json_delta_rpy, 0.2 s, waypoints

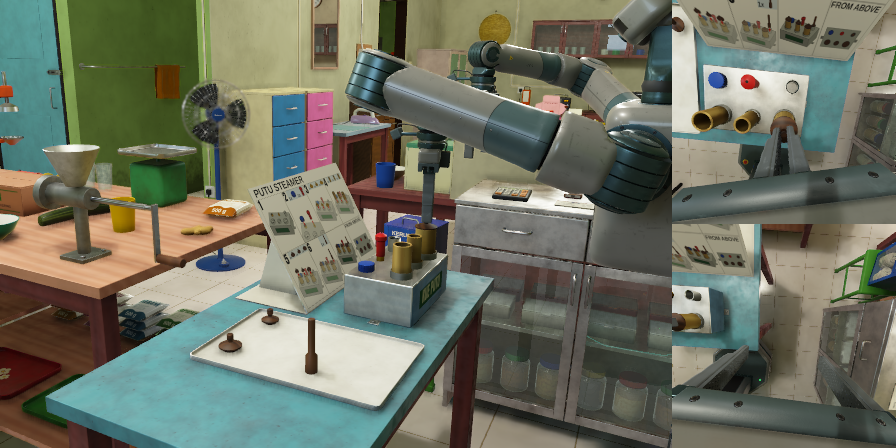R 505 -353 320, 0 0 -100, 0 -100 0, 128. L 511 -33 198, 0 0 -100, 33 -95 0, 12. Base. Camera -25 1260 550, 50 -82 -26, -85 -53 2

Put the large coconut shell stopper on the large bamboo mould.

{"right": {"position": {"x": 0.2, "y": -0.1, "z": -0.2}, "rotation": {"roll": -0.1, "pitch": 0.0, "yaw": 0.0}}, "left": {"position": {"x": 0.1, "y": -0.9, "z": -0.9}, "rotation": {"roll": 0.1, "pitch": 0.1, "yaw": 0.0}, "grip": 0.23}, "base": {"forward": -0.1, "left": 0.1, "turn_left": 0.0}}
